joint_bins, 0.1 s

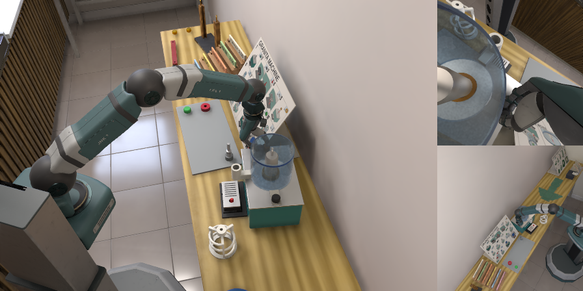R joints 44 54 67 59 -147, 503 -465 958, 15 -59 -80, -19 77 -60, 15, tips 14 30 125, 24 58 126, 6 62 125. Torso joints 692. Base. Camera -386 -654 1954, 63 25 -74, 31 -95 -6

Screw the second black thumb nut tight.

127 135 114 135 172 0 128 131 128 128 128 128 128 127 128 128 128 128 128
